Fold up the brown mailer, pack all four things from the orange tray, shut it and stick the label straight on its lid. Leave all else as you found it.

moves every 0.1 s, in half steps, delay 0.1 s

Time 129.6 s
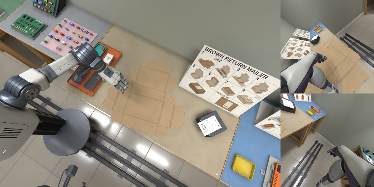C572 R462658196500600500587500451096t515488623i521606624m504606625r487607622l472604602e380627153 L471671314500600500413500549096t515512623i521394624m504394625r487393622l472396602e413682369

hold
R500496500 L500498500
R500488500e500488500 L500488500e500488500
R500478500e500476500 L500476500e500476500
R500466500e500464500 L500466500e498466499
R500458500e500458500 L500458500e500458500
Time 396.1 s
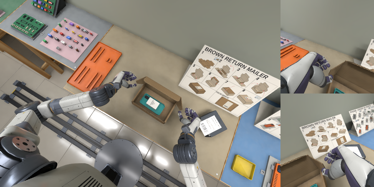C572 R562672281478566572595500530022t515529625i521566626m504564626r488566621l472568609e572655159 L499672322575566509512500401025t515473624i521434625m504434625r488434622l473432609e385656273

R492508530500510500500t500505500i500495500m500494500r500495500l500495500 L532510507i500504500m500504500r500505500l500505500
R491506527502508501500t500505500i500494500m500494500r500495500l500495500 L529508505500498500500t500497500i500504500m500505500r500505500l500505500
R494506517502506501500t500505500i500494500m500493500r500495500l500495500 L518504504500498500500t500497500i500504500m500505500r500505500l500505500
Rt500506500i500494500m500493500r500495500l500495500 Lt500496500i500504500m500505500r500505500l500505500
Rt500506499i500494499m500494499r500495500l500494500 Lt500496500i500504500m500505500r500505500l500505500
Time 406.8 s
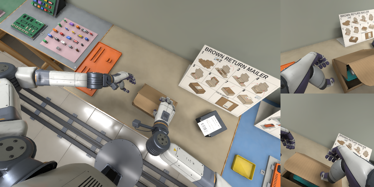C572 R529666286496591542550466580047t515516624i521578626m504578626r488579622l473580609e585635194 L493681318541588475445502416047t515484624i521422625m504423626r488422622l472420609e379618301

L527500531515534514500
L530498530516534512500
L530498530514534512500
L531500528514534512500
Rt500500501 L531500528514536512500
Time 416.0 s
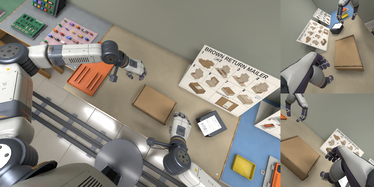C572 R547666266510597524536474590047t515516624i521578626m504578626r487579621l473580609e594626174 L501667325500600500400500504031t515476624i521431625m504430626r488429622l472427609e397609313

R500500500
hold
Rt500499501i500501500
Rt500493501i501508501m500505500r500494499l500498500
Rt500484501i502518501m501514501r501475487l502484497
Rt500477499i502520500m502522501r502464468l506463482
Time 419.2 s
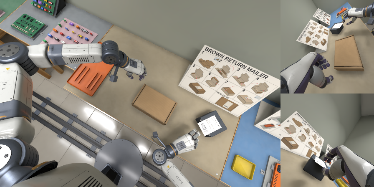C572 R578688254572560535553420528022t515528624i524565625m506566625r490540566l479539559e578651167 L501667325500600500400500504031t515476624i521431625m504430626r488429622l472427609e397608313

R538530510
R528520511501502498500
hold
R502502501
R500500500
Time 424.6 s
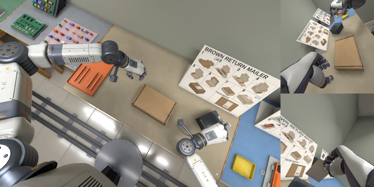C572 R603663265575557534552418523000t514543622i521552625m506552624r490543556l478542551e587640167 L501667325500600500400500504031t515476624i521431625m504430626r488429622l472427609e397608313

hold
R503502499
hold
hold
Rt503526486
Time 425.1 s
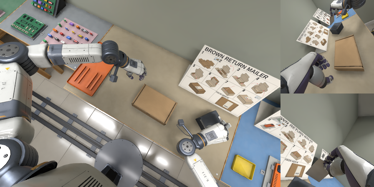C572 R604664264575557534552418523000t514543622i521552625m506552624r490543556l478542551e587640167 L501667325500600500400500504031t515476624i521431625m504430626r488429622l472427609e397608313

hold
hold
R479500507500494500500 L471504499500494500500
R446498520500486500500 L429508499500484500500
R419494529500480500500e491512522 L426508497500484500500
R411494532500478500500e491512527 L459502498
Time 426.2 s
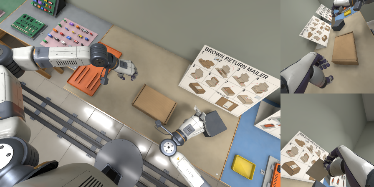C572 R574662276563558552545418536000t514543622i521552625m506552624r490543556l478542551e583644175 L490668324500600500400500495031t515476624i521431625m504430626r488429622l472427609e386606309

R416496530500480500500i497482491e480516532
R417496533500478500500i496485493e481514535
R417498533500478500500e479514534 L502500501500498500500
R415496532501478503500t503525487i498480489e478512536
R416496530501478503500i501476486e478510536
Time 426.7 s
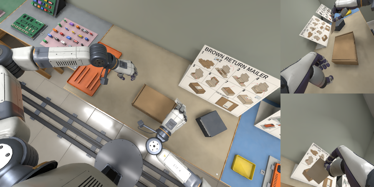C572 R551661285552557563537418544000t513543622i517553625m505551624r490543556l478542551e577649184 L490668324500600500400500494031t515476624i521431625m504430626r488429622l472427609e386606309

R421500530500478500500i499478487e478510536
R426506528500480500500t501526487i497483491e475512532
R444518524500484500500i497485492e477512524
R467538513e482512509
R487536505500496500500i497483491
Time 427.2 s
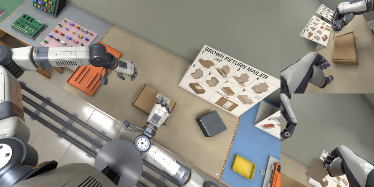C572 R532663293541557571530418549000t514543622i521552624m506551624r490543556l478542551e571652193 L490668325500600500400500494031t515476624i521431625m504430626r488429622l472427609e386606309

R496518500i498481490
hold
Ri496484492
hold
Rt501526487i496485493
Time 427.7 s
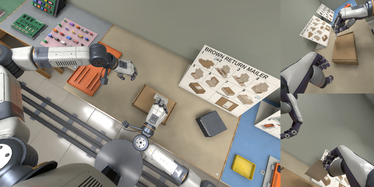C572 R531667293540557571529418549000t515542622i524551624m506551624r490543556l478542551e569653193 L490668324500600500400500494031t515476624i521431625m504430626r488429622l472427609e386606309

Ri496487494
R502498501i496484492
hold
Ri495486493
hold
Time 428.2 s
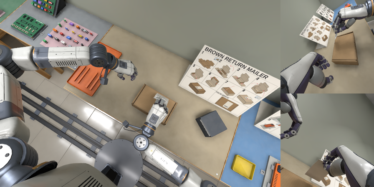C572 R531667293540557571529418549000t514542622i524551625m506551624r490543556l478542551e569653193 L490668324500600500400500494031t515476624i521431625m504430626r488429622l472427609e386606309

Ri496483491
R500502500i498479489
R498514499502500501500i498481490
R498526499i496486493
R498528499
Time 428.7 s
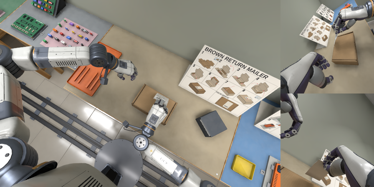C572 R531669293540557572530418549000t514542622i523551624m506551624r490543556l478542551e569653193 L490668324500600500400500494031t515476624i521431625m504430626r488429622l472427609e386606309

R498524499i497484492
R499520497i497482490
R499516497
R496516494i497484491m499483488
R493520488t502526487i496486493 L509502495498502499500
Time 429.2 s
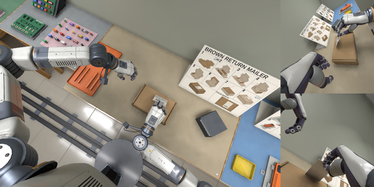C572 R531674292540557572530418549000t514542622i523550624m506552624r490543556l478542551e567655192 L490668324500600500400500494031t515476624i521431625m504430626r488429622l472427609e386606309

R491522482e496506496 L542512483497506501500
R489524481i496489495m499482488 L575522470496512500500
R491522482499500502500t503526487i494493497 L592526463496514500500
R491524482 L592528463495514502500
R492524485i494488494 L590526462495514502500
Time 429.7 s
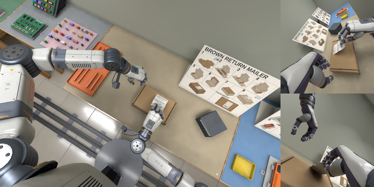C572 R528680288539558572530418549000t513542622i525552625m505552624r490543556l478542551e566657190 L505672318500600497400500503031t515476624i521431625m504430626r488429622l472427609e398611313

R491528487i495484492 L590526462494514499500e591524514
R492528489t504526487i495481491m499481488 L592526463494514499500
R494528490i496480489 L594526464496514500500
R495530491 L593526461496514500500
R496528494t503527487i496484492 L582524465496512498500
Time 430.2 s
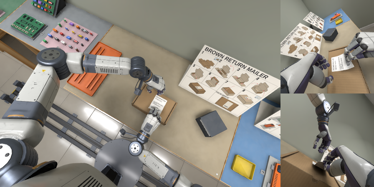C572 R526688285540558572530418549000t514542623i524550624m506551624r490543556l478542551e563660188 L529680307498600491401499516031t515476624i521431625m504430626r488429622l472427609e423618316

R497516496i495487494m498480487 L548514479496506498500
Rt504528486i496486493 L517504493
Ri498480489
Ri499479488
Ri497482490
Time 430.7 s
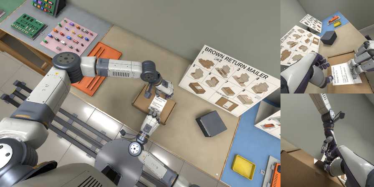C572 R526690284540558572530418549000t514541623i522550624m506551625r490543556l478542551e562661187 L538682303498599489402500520031t515476624i521431625m504430626r488429622l472427609e435622314

Ri497484492
Ri496486493 L494516495
L487540485e493512496
L487550480
Ri495490495 L492542485
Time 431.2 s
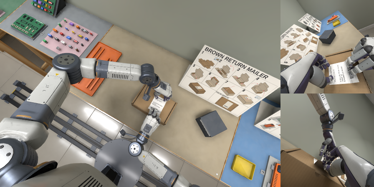C572 R526690284540558572530418549000t515541623i526549624m506551624r490543556l478542551e562661187 L537687301498599489402500520031t515476624i521431625m504430626r488429622l472427609e434623313

L495534491
L496528496
Ri495487494 L498516499
hold
L496512500m500497501
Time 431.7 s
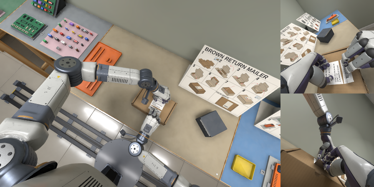C572 R526691284539558572531418549000t514541623i525550625m506551625r490543556l478542551e562661187 L536693300499599490402501520030t515476624i521431625m504432624r488429622l472427609e433627312

hold
Rt504527487m498482488 Lm500496502
R499498502t501514495i497494498m499491495
R501496503t500499500i500501500m500501500 Lt500501501m500495503
R502494505t500498500i501502500m500502500e505494509
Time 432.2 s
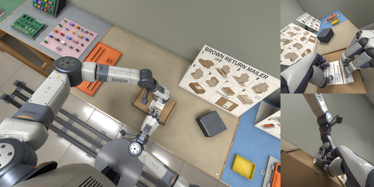C572 R526690284539558572531418549000t514541623i525550625m506551625r490543556l478542551e562661187 L536693300499599490402501520030t515476624i521431625m504432624r488429622l472427609e433627312

R504492506t500496500i501505500m500504500
R504492506t500488500i501513500m500514500r500498502l500499502 Lm500494503
R504492504t501482500i501515500m500517500r500499503l501498503 Lt500502500
R504494504t502482500i500513500r500500505l501498505
R504496504t502486500i498507500r500499506l500499503 Lt500502500m500493503
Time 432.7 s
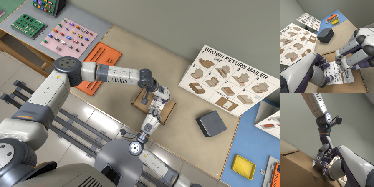C572 R526688285539557572530418549026t514525623i526565625m506567625r490542558l479540553e563660188 L536693300499599490402501520030t515476625i521431625m504432624r488429622l472427609e433627312

R503498504t502491500r500499503 Lt500502500
R501498503r500500502l500500502
R497498496t502499500r500500502 Lm500493504
R494498490t502502501 Lm500492504
R487500480t501504501r500500502l500500502
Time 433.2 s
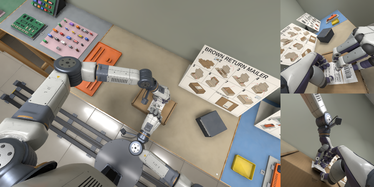C572 R527687285540557572530418549041t515514624i524569625m506570625r490541564l478539557e563660188 L536693300499599490402501520031t515477624i521431625m504432624r488429622l472427609e433627312

R482500473t501505500r500500502 Lt500499500m500491504
R477498466t500505500 Lm499490504
R474496463t500505500r500499501l501500501 Lm499489504
R471510459494502504500e492510485
R471526459486502506500t500504499 Lm498489504
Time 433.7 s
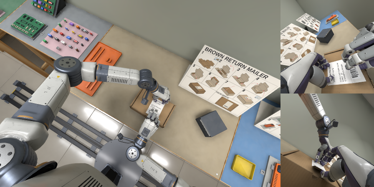C572 R523688278540557572530418549034t515521625i524569625m506570625r490540566l479539559e562661185 L536693299499599489402501520031t515477624i521431625m505432625r488429622l472427609e433627312

R475542461479502510500t500502499 Lm498489504
R482550464477504511500t499499500 Lm498489504
R487538476481504506500
hold
R500506500497500501500
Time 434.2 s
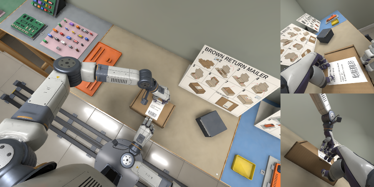C572 R516697269538570560537429560031t515524624i524570625m506570625r490540566l479539560e558665180 L536692299500599490402502520031t515477624i521431625m504431625r488429622l472427609e433627312

hold
Lm499489503
hold
Lm499488503
R504502504
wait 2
R503502504
Lm499488504
R500502500t500507500i499494500m500494500
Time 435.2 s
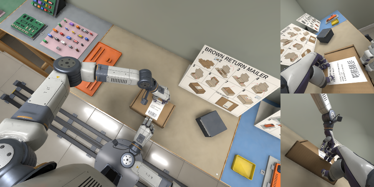C572 R517698269537571560537429560031t515524624i524570625m506570625r490540566l479539560e558665180 L536693299499599490402502520031t515477624i521431625m504430625r488429622l472427609e433627312

R492504489t500504500i499499500m500499500
R487510480t501516496i499493499m500493498r500501498l500500498e494504495
R487514480t501515496i499493499m500493498r500500497
R494516490t501513496i499493498m500493498r500500497l500500497
R503518504t499495503i501499501m500499502r500500502l500500501
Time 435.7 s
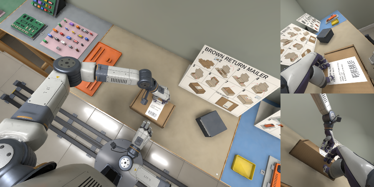C572 R514699265537570560537429560006t516540621i523561624m506561623r490540564l479539558e557666179 L536692299499599490402502520031t515477624i521431625m504430625r488429622l472427609e433627312

R510518516t499492504i501500502m500499502
R514514520
R513508520t501508497i499496498m500495498r500500499 L499514502m499488504
Rt500499500i500499500m500499500r499500500 L492514489
R504502506t500498501m500501501 L485514477
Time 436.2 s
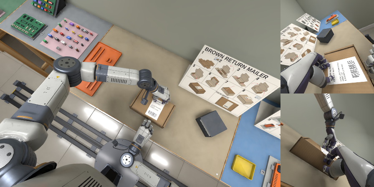C572 R516703269537570560537429560004t516539623i523558624m506558624r490540566l479539559e557666180 L535692299500599490402502520031t515477624i521431625m504430625r488429622l472427609e433627312

L478516467
L477516462m500492503
L475518461m501495503
L476518463m501499502
L475518465m502501502
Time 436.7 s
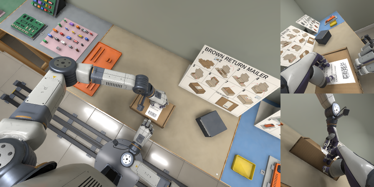C572 R516703269537571560537429560010t515534624i524560626m506559625r490540566l479539559e557666180 L531692292501600491402503519036t515477624i521431625m502421627r488429622l472427609e429627312

Rm501502501 L476520463m502504501
L474518463m503506500e492502498
L474518463m502506500
L474518467499502506500m502506500
L475516470m501505500
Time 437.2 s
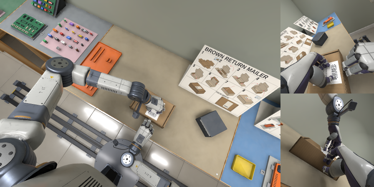C572 R516703269537571560537429560010t515534625i524560626m507559625r490540566l479539559e557666180 L526693284501600490402502519033t515477624i521431625m504427627r488429622l472427609e425628312

L481514480
Rm500503501 Lm500502500
Rm500503500
hold
R499498497t500493500i500506500m500510501 L496506498t500507500i500493500m500493501r500493500l500493500
R492486485t500481500i500518500m499524500 L496488500t500515500i500484500m500487501r500487500l500485500
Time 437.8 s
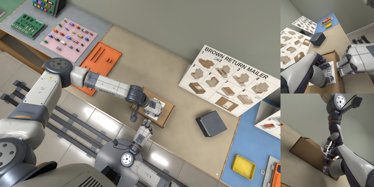C572 R516703269537571560537429560010t515534625i524560626m507559625r490540566l479539559e557666180 L524693280500600491402502520031t515477624i521431625m505431625r488429622l472427609e423629311

R489472472t500480500i500519500m499529499e507500490 L492466503m500484501r500487500
R504464464497502501500m500516499e520492483 L478448522501494503500m500485500r500492500
R527458464496504503500m500501500e535482475 L459444542504486502500m500494499
R556456468496504503500m500495501e551470465 L444450555504482500500m499499499
R577458471494504504500e565460459 L439454561504482500500m500502500
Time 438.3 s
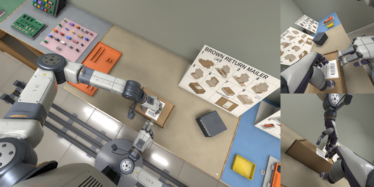C572 R518695262537572559539430561054t515514625i524580626m506585625r490540566l479539559e561664176 L519684285498600491401500515063t515491624i521415625m504412626r488415622l472413609e417623313

R588458472494504504500e567452455 L437456565504480500500
R588458472496506504500m500499500e563446453 L440456564506480501500m500501500
R588458472494506504500e560442451 L438456563506480501500
R588458472494506504500e556436450 L437454565506480501500
R585458473494506504500e552432448 L437456565506482501500
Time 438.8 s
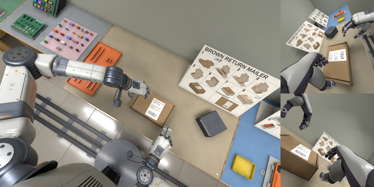C572 R539684254537576553544435562053t515513625i524580626m506581625r490540566l479539559e578651164 L503672302500600496400500497062t515492624i521415625m504415625r488415622l472412609e397613312

R579460475496506503500e544434451 L442458558504482500500
R546478485 L465476534
R516492495 L488492512502496501500
R502500501
L502502501
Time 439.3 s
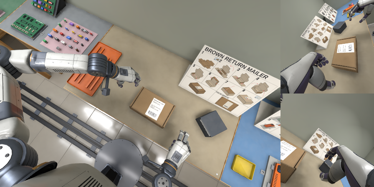C572 R554677248537579550547438563053t515513625i524580626m506581625r490540566l479539559e586638154 L491664313500600500401500486062t515492624i521415625m504415625r488415622l472412609e386606308

hold
hold
R496500498
R497500496
hold
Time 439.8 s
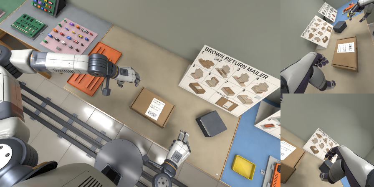C572 R554677249537578550547438563053t515513625i524580626m506581625r490540566l479539559e586639154 L492664313500600500401500485062t515492624i521415625m504415625r488414622l472412609e386606308

hold
hold
hold
hold
hold
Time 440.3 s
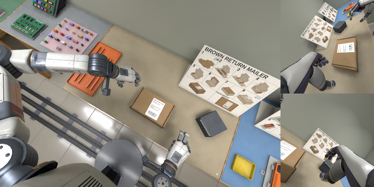C572 R554677248537578550547438563053t515513625i524580626m506581625r490540566l479539559e586639154 L492664313500600500401500485062t515492624i521415625m504415625r488414622l472412609e386606308

hold
hold
hold
hold
hold
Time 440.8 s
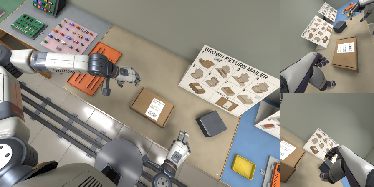C572 R554677248537578550547438563053t515513625i524580626m506581625r490540566l479539559e586639154 L492664313500600500401500485062t515492624i521415625m504415625r488414622l472412609e386606308

done
